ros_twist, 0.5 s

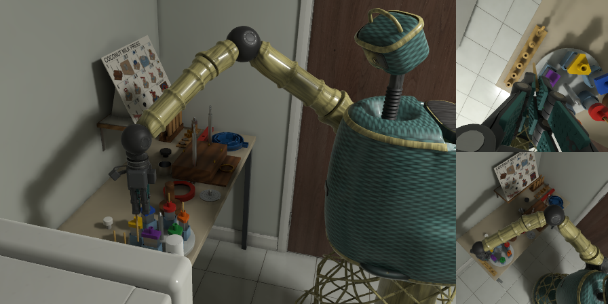R 777 150 229, 0 3 -100, 8 -100 -3, 5. Camera 426 1236 1005, 7 -88 -46, -100 -9 2

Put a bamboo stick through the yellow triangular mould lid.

twist: {linear: {x: 0.055, y: -0.174, z: 0.067}, angular: {x: -0.03, y: -0.03, z: 0.00}}
gripper: {position: 0.000}
